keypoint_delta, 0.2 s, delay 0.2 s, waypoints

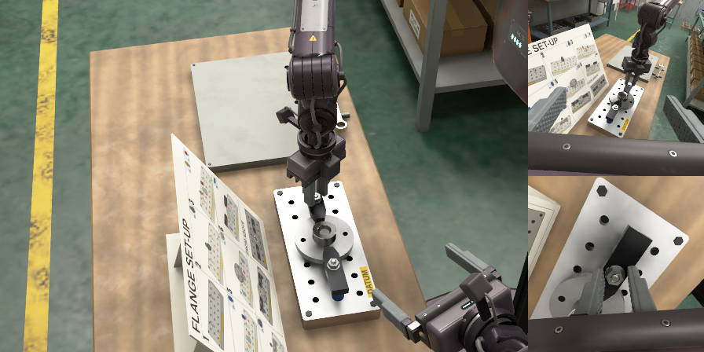R 58 1141 1078, 0 100 1, 71 0 71, 26. L 171 867 667, -46 28 84, 85 -13 51, 110. Base. Camera 1208, -3 71 70, 100 4 0

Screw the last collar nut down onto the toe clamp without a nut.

R500500500519500489481500512 L500501500 B500500500
